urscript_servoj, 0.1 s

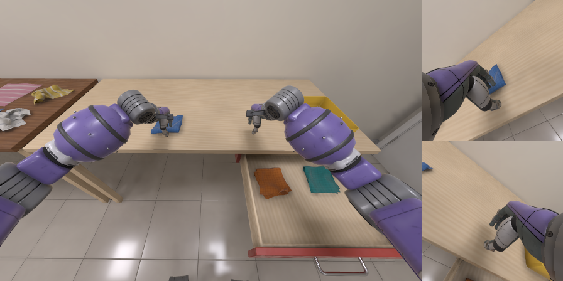R joints 71 34 -40 100 28 -80 39, 607 -172 896, 7 0 -100, 100 0 7, 40, tips 15 19 124, 21 74 125, 4 74 125, -12 75 122. L joints 78 42 -54 100 33 -73 48, 605 183 885, 7 0 -100, -100 0 -7, 40, tips 15 -19 124, 21 -74 126, 3 -74 126, -12 -75 121. Torso joints 412. Base. Head 0 48. Camera 172 0 1291, 67 0 -74, 0 -100 0
servoj([1.2326, 0.5987, -0.6922, 1.7522, 0.4826, -1.3876, 0.6782]) # right
rq_move(150) # right
set_thumb([0.015, 0.019, 0.124]) # right
set_index([0.021, 0.074, 0.125]) # right
set_middle([0.004, 0.074, 0.125]) # right
set_ring([-0.012, 0.075, 0.122]) # right
servoj([1.3586, 0.7355, -0.9344, 1.7484, 0.5777, -1.2668, 0.8314]) # left
rq_move(148) # left
set_thumb([0.015, -0.019, 0.124]) # left
set_index([0.021, -0.074, 0.126]) # left
set_middle([0.003, -0.074, 0.126]) # left
set_ring([-0.012, -0.075, 0.121]) # left
set_torso([0.412])
set_base([0.000, 0.000, 0.0000])
set_head([0.0018, 0.8372])

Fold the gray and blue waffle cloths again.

set_thumb([0.015, 0.020, 0.124]) # right
set_middle([0.004, 0.075, 0.125]) # right
set_ring([-0.012, 0.074, 0.122]) # right
rq_move(149) # left
set_middle([0.004, -0.074, 0.125]) # left
set_base([0.009, 0.036, 0.0005])
